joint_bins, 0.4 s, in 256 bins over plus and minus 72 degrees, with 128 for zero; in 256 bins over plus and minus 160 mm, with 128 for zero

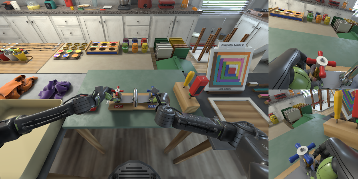R joints 43 38 -73 127 -5 -96 144, 473 -115 904, 60 42 -68, 57 -82 0, 15, tips 11 26 123, 15 70 125, 7 44 67, -10 40 60, -21 40 54. L joints 47 55 -72 120 18 -41 114, 483 99 901, 19 -71 -68, -97 -26 0, 20, tips 19 -22 125, 14 -70 124, 7 -43 67, -10 -40 60, -21 -40 54. Torso joints 423. Base. Head 0 48. Camera 100 -1 1390, 67 0 -74, 0 -100 0

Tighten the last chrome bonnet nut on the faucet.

127 125 128 127 126 124 129 2 129 128 129 128 128 128 128 128 126 128 129 126 128 129 127 128 128 128 128 128 129 128 11 128 128 128 128 128 128 128 128 126 128 127 126 128 127 126 128 128 128 128 128 128
